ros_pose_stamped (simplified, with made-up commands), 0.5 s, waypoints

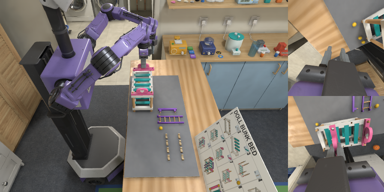R 430 78 268, -1 -1 -100, 2 -100 1, 11. L 480 320 190, 0 0 -100, -66 -75 0, 30. Base. Camera 434 -801 926, 0 69 -72, 100 -1 -1
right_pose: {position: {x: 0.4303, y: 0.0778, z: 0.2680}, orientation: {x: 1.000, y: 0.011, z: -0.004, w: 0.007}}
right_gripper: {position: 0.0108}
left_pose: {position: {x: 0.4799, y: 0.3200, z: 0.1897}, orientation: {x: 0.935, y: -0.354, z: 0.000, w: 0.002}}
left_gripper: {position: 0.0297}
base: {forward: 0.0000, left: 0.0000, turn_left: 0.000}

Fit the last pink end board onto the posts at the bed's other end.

right_pose: {position: {x: 0.4227, y: 0.1546, z: 0.2352}, orientation: {x: 1.000, y: -0.001, z: 0.000, w: 0.003}}
right_gripper: {position: 0.0000}
left_pose: {position: {x: 0.4799, y: 0.3198, z: 0.1897}, orientation: {x: 0.935, y: -0.354, z: 0.000, w: 0.003}}
